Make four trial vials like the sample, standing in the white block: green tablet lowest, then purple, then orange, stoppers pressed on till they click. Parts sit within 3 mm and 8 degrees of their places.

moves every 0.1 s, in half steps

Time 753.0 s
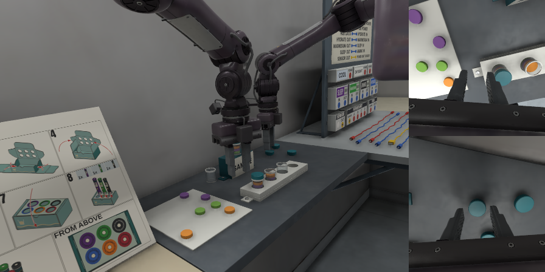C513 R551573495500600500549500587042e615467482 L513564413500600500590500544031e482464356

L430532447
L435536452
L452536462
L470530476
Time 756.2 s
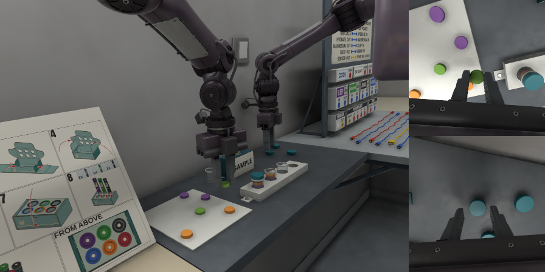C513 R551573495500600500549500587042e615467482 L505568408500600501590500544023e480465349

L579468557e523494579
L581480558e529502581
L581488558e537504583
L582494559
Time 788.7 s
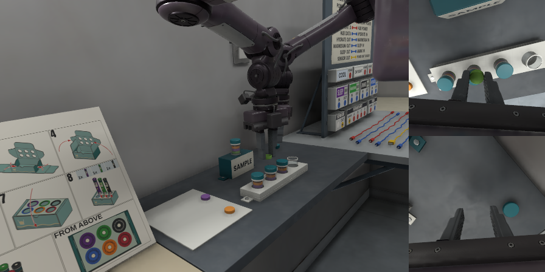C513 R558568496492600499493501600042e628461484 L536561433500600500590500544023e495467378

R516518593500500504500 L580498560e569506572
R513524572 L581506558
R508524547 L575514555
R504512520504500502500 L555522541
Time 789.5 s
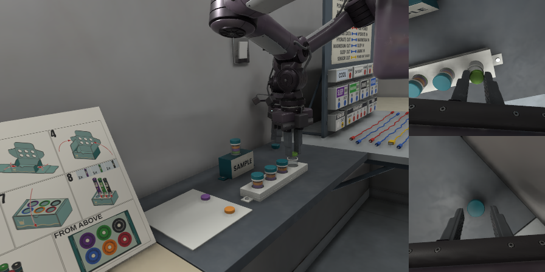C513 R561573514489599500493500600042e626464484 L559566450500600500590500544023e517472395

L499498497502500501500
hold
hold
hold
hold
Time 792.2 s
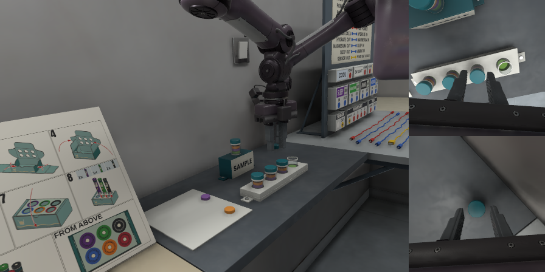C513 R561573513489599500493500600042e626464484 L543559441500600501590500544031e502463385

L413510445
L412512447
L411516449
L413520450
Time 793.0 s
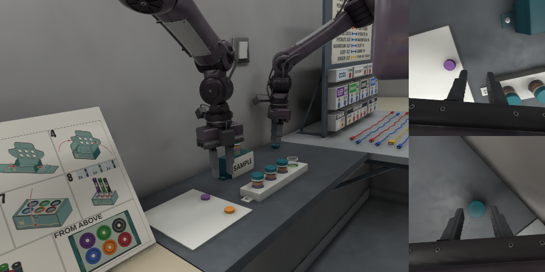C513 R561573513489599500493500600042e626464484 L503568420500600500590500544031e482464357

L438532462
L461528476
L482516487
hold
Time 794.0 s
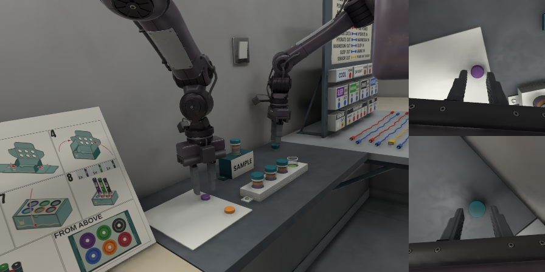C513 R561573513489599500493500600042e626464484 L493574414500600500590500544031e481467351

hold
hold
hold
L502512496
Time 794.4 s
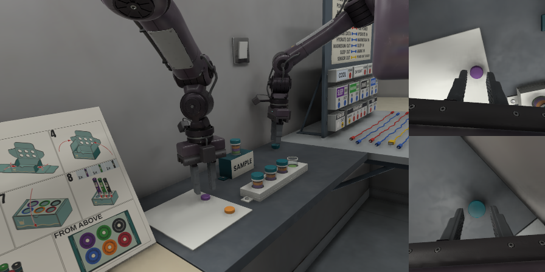C513 R561573513489599500493500600042e626464484 L493574415500600500590500544031e481467351

L502524496
L499522497
L499512497
L501504498
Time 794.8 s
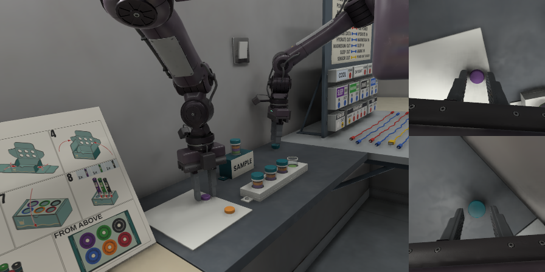C513 R561573513489599500493500600042e626464484 L493578414500600500590500544031e481469352

Le503496513
hold
L501498498500500500489
hold
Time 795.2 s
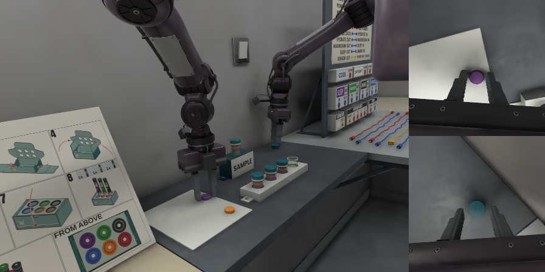C513 R561573513489599500493500600042e626465484 L493578415500600500590500544031e481468353

hold
hold
hold
hold
L503494499
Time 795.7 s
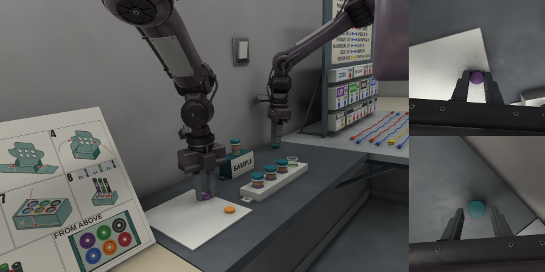C513 R561573513489599500493500600042e626465484 L493578414500600500590500544023e481468353

L517478506
L533462514
L555458528
L574462539
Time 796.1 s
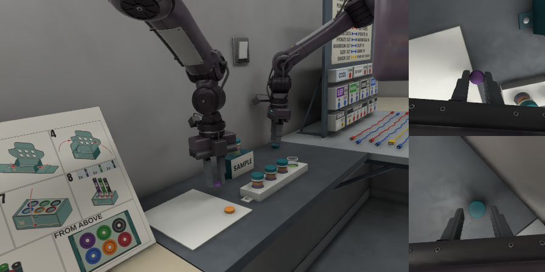C513 R561573513489599500493500600042e626465484 L500572418500600500590500544023e482466356

L585468545
L585472545e530492564
L585476545
L587478546
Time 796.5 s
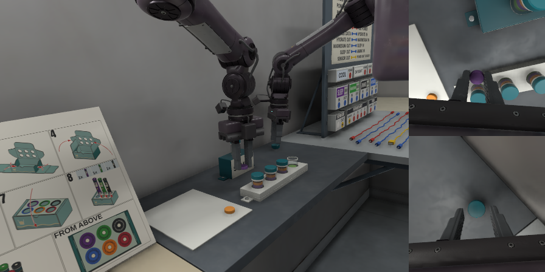C513 R561573513489599500493500600042e626465484 L522565430500600500590500544023e489465369

L587482546
L587484546
L588488544e558502567
L587492546
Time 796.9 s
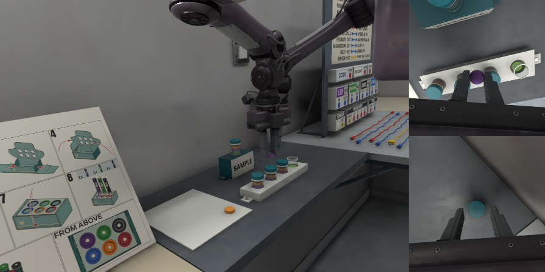C513 R561573513489599500493500600042e626464484 L542562441500600500590500544023e500466383

L585498545
L582506541
L561518530
L536524518
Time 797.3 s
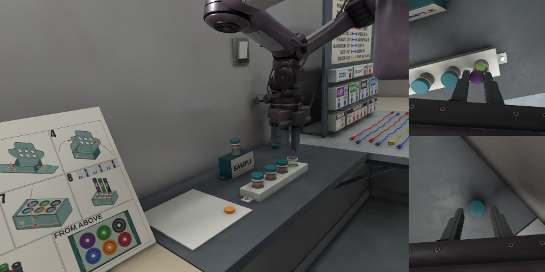C513 R561574513489599500493500600042e626464484 L557565449500600499590501544023e514469394

L515516505
hold
L499498497
hold
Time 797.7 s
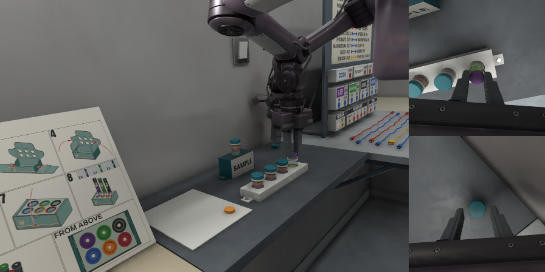C513 R561573513489599500493500600042e626464484 L558566450500600500590500544023e516471395

L501500498
L499506497
L497510496
L497510496
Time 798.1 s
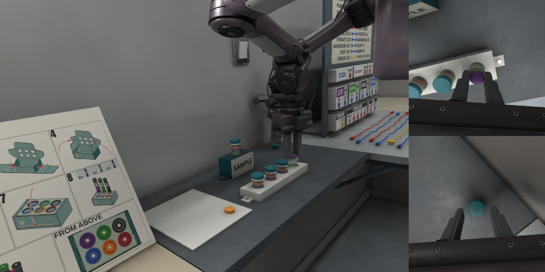C513 R561573513489599500493500600042e626464484 L558568450500600500590500544023e517472395

L499506497500500500508
hold
hold
hold
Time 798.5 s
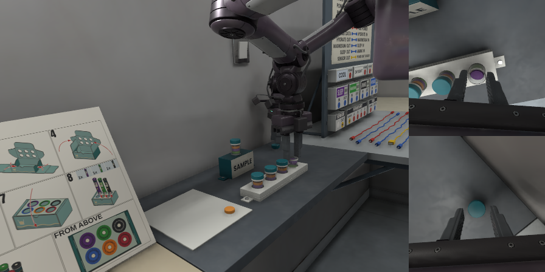C513 R561573513489599500493500600042e626464484 L558569450500600500590500544031e517472395

hold
hold
L498494495
L492472489e490482497
L484450479e473470487
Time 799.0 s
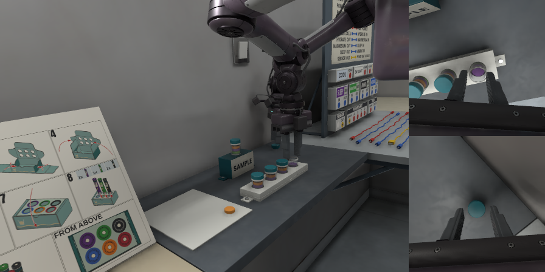C513 R561574513489599500493500600042e626465484 L558566449500600500590500544031e515470395

L462450456e449466468
L441460435e433458451
L431476423e428456439
L428492420e431476432
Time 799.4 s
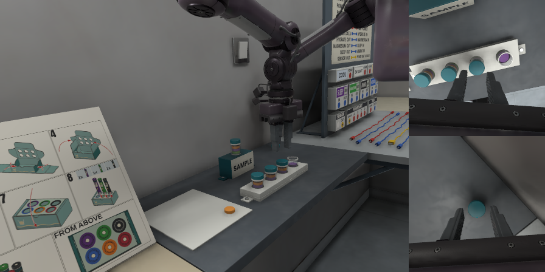C513 R561574513489599500493500600042e626465484 L546558437500600500590500544031e501461384

L430502420e438490431
L430508420
L430514420
L430520420
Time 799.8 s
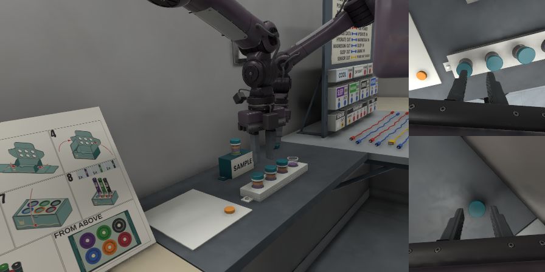C513 R561574513489599499493500600042e626464484 L530560420500600500590500544031e487460367

L429522422
L431526423
L433534424
L437540428
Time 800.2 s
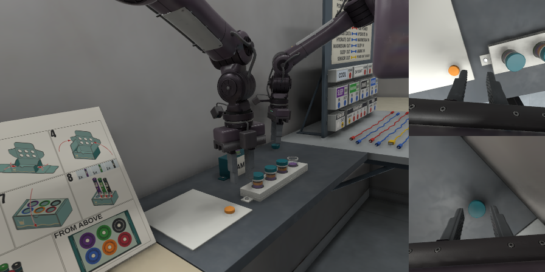C513 R561573513489599500493500600042e626464484 L514566403500600500590500544031e479463347

L456542449
L475540470
L489522486
L497506496
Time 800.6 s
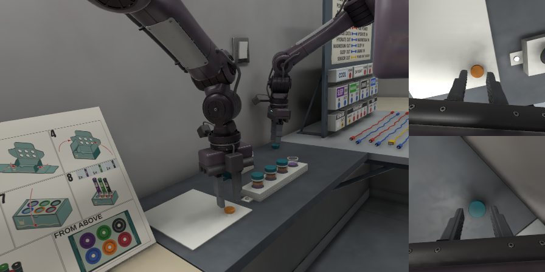C513 R561573513489599500493500600042e626464484 L507574395500600500590500544031e478466339

hold
hold
L503510499
L503522499
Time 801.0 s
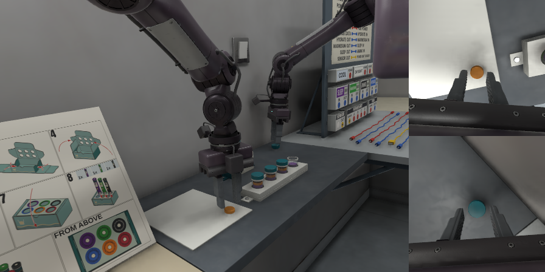C513 R561573513489599500493500600042e626464484 L507575396500600500590500544031e478467339

L501520498
L501512498
L501504498
hold
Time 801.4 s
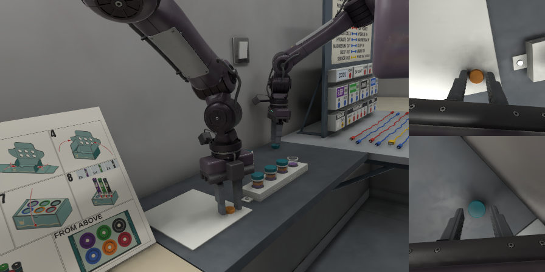C513 R561573513489599500493500600042e626464484 L507578396500600500590500544031e478469340

L501498498500500500489
hold
hold
hold
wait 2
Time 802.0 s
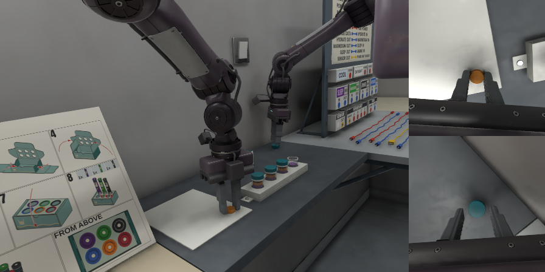C513 R561573513489599500493500600042e626464484 L507578396500600500590500544023e478469340

L501496498
L506474505
Re492500498 L517450515e500474513
L536442536e504474542
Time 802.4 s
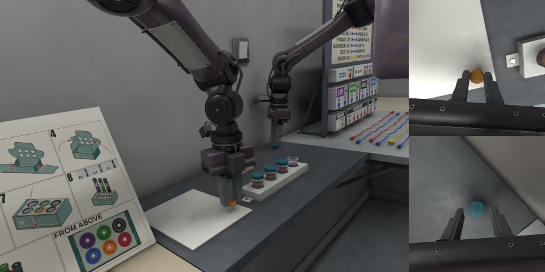C513 R561573513489599500493500600042e626464484 L508574397500600500590500544023e478466341

Re492502498 L555444555e513480564
L567456567e520484581
L571468573
L570476575
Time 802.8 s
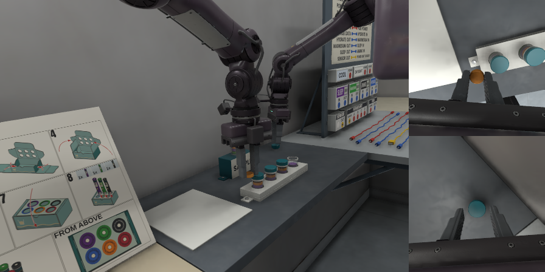C513 R561573513489599500493500600042e625464484 L522563412500600500590500544023e483462358

L571482573
L572488572e549500585
L573492572503500499500
L572496574
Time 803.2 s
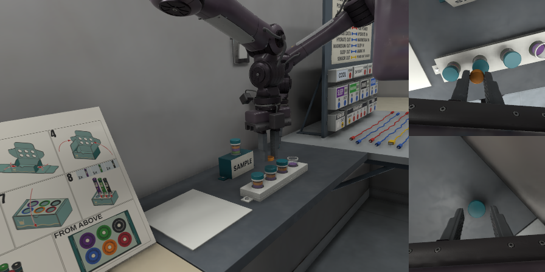C513 R561573513489599500493500600042e626464484 L539560429500600500590500544023e494463377

L572500574
L571508573
L566516569e579516562
L549526549e566514546
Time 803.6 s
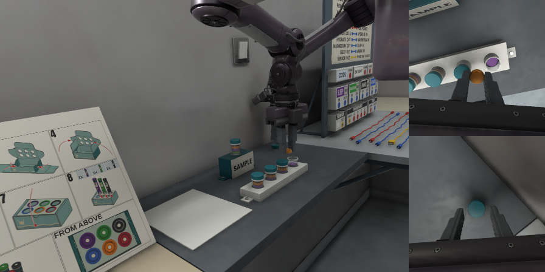C513 R561573513489599500493500600042e626464484 L553562444500600500590500544023e511467392

L529530528e543520526
L511518510
L500504500
hold
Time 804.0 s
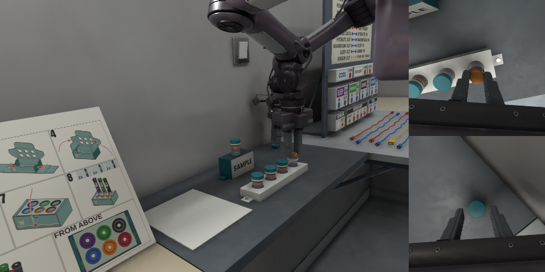C513 R561573513489599500493500600042e626464484 L559566450500600500590500544023e516469395

hold
hold
hold
R500514496 L500506496
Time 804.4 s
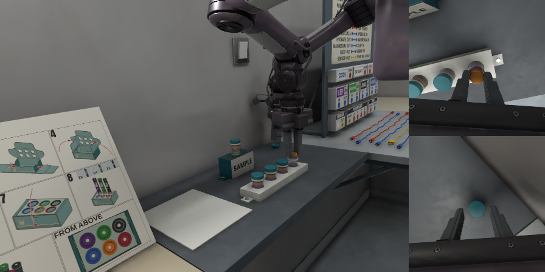C513 R561573513489599500493500600042e626464484 L559566450500600500590500544023e517469395

R500528496500502500500 L500512496
R499524497 L499510497
R501512498500500500500 L499504497
L499500497500500500500
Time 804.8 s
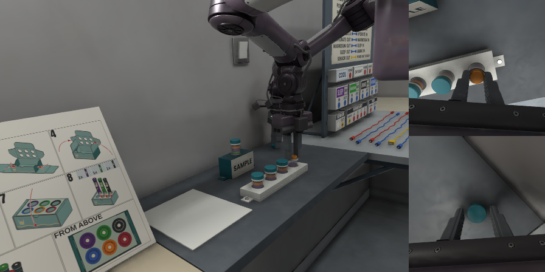C513 R561578513489599499494500600042e624467484 L558569450500600500590500544023e517471396

hold
hold
R500498496500500500479 L502500496500500500510
L501500498500500500508
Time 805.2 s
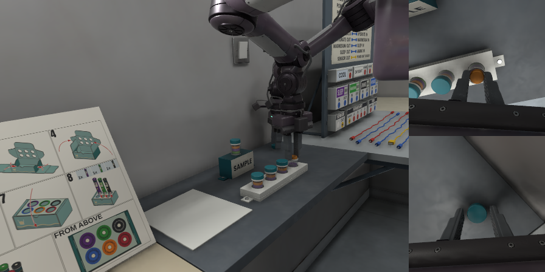C513 R561579513489599499493500600042e624467484 L559569450500600500590500544023e517471396

L499498497
R501498498
hold
hold
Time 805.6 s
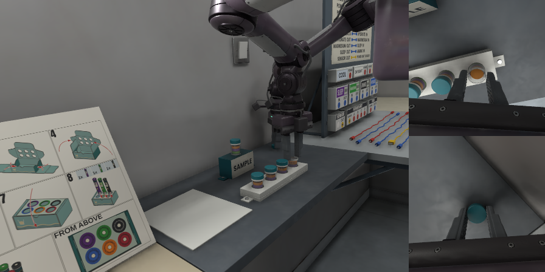C513 R561579513489599499493500600030e624467484 L558569450500600500590500544031e517471396

R501496494 L500494496500500500514
R500482478 L494474490500498500500
R499466457 L486452479500496500500
R498462432 L470444458500496500500
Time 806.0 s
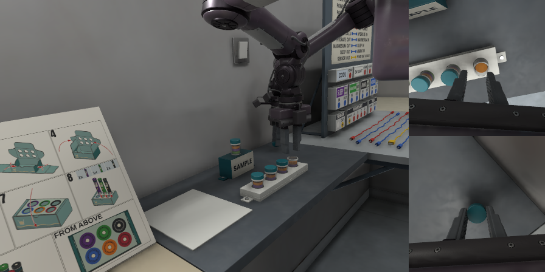C513 R561575509489599499494500600030e627465484 L557563448500600500589500545031e514468394

R500466411 L452446440500494500500e437462455
R497470403 L439458429500494500500e436446448
R497476403 L436470423500494500500e440456441
R497478403 L436478423500494500500e440476432
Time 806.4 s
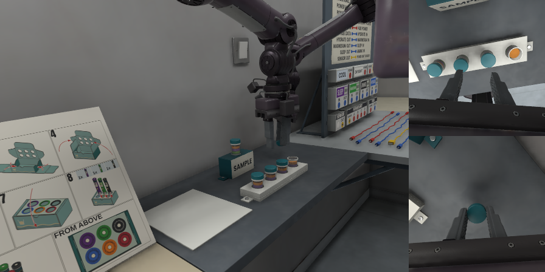C513 R560568486489599500493500600030e632461484 L542553431500600501587500550045e499458382

R499482403 L436484421498494499500e445490428
R499482403 L436486423498494499500e449488423
R498484401 L435490420500494500500
R499488399 L435494420500494500500
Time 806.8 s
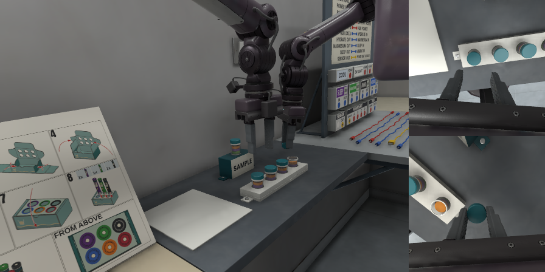C513 R559565464489599500494500600030e630461484 L528551415500600501584500554045e486455363

R499494403 L435494420500494500500
R498502423 L435494420499494502500e473492406
R499510448 L436496423497494501500e481492408
R500508473 L435498425498494499500e488498403
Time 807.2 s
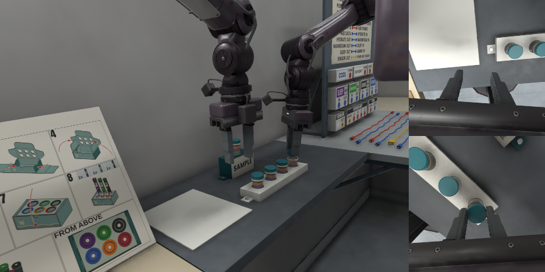C513 R559566450489599499493500600030e623463484 L512550398500600500582500557045e479454341

L438498427500494500500
L453498438500494500500
L467498454
L482498478
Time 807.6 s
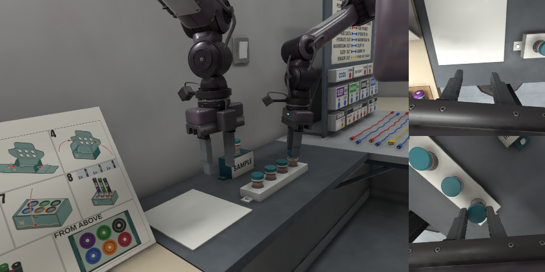C513 R558566449489599499493500600030e623464484 L502550386501600500580499560045e478455322

L496500496499500502500
L502500501
hold
hold
hold
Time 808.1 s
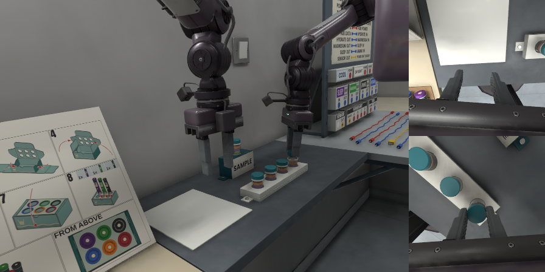C513 R558566449489599499493500600030e623464484 L502550386500600500580500560045e479455321

R503498499
R504500502
hold
hold
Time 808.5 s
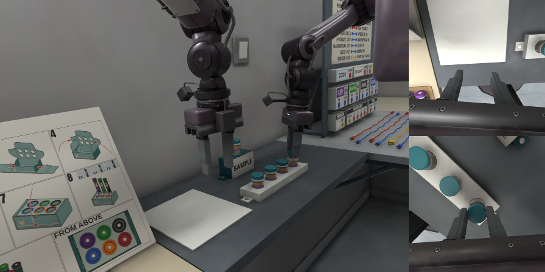C513 R559566450489599499493500600030e623464484 L502550386500600500580500560045e479455321

hold
R501506498
R501514498
R503516499
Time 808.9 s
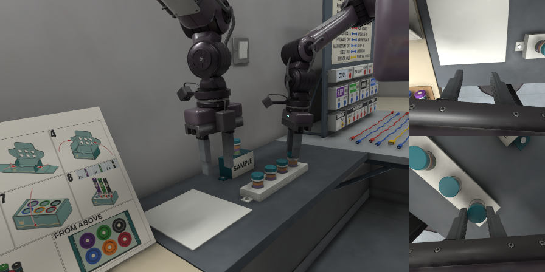C513 R559568450489599499493500600030e623465484 L502550386500600500580500560045e479455321

R503514499e491500500
R503516499
R503524499
R503524499
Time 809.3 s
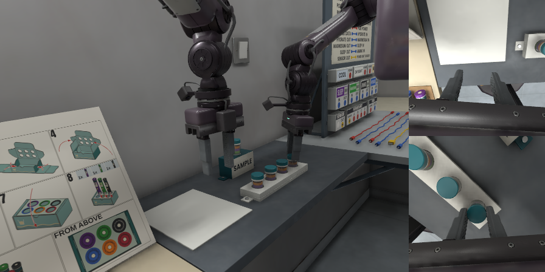C513 R558569450489599500493500600030e622465484 L502550385500600500580500560045e478455321

hold
hold
R504510500
R504500500499500497512
